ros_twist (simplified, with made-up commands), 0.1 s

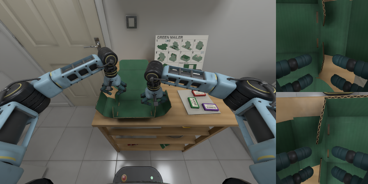R 452 -89 69, 6 -12 -99, -1 99 -12, 27, tips 19 -22 109, 19 21 109, -19 22 109, -19 -22 109. L 503 134 92, -3 3 -100, -1 100 3, 28, tips 19 22 109, 19 -22 109, -19 -22 109, -19 22 109. Base. Head 0 47. Camera 134 0 502, 68 0 -73, 0 -100 0

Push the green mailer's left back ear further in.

right_twist: {linear: {x: 0.001, y: -0.008, z: -0.060}, angular: {x: -0.04, y: 0.04, z: 0.03}}
right_gripper: {position: 0.028}
right_thumb: {thumb_x: 0.000, thumb_y: 0.000, thumb_z: 0.000}
right_index: {index_x: 0.000, index_y: 0.000, index_z: 0.000}
right_middle: {middle_x: 0.000, middle_y: 0.000, middle_z: 0.000}
right_ring: {ring_x: 0.000, ring_y: 0.000, ring_z: 0.000}
left_twist: {linear: {x: 0.000, y: 0.017, z: -0.126}, angular: {x: 0.16, y: 0.03, z: 0.00}}
left_gripper: {position: 0.029}
left_thumb: {thumb_x: 0.000, thumb_y: 0.000, thumb_z: 0.000}
left_index: {index_x: 0.000, index_y: 0.000, index_z: 0.000}
left_middle: {middle_x: 0.000, middle_y: 0.000, middle_z: 0.000}
left_ring: {ring_x: 0.000, ring_y: 0.000, ring_z: 0.000}
cmd_vel: {linear: {x: 0.000, y: 0.000}, angular: {z: 0.00}}
head: {pan: 0.00, tilt: 0.00}
